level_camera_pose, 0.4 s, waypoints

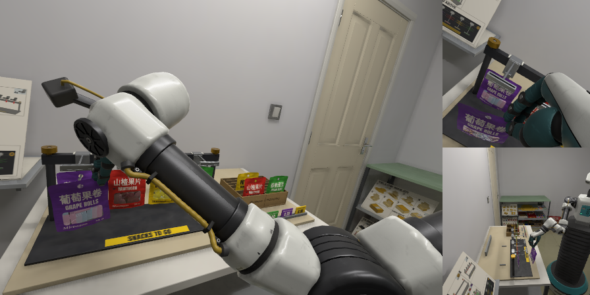R -208 182 369, -30 95 6, -51 -21 83, 0, tips 15 41 125, 24 52 126, 6 54 125, -10 42 56, -22 42 51. Base. Camera 1230, 3 24 97, 99 -14 0
R448545342470595506449479583000t500500500i500500500m500500500r500500500l500500500 B500500500

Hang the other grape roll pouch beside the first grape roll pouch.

R443548353469595505446478581000t502519493i497490496m499492496l501499501
